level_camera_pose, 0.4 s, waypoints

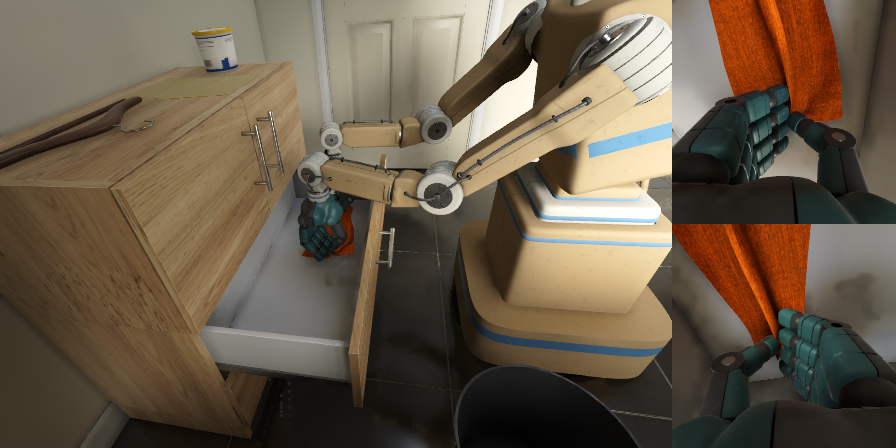R -47 658 1007, 1 100 -1, -92 1 39, 0, tips 0 -18 180, 43 3 183, 14 3 183, -14 3 183, -43 3 183. L -85 658 783, 1 100 0, 93 -1 -37, 0, tips 0 17 180, 43 -4 183, 14 -4 183, -14 -4 183, -43 -4 183. Camera 993, -5 59 80, 100 8 0
R488665502501600499408501539000t500500500i500500500m500500500r500500500l500500500 L479665446501600500593499463000t500500500i500500500m500500500r500500500l500500500

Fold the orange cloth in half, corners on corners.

R488663502498600500408498539000t500512495i500496498m500496498r500496498l500496498 L479663445499600501593502463000t500489495i500505498m500505498r500505498l500505498
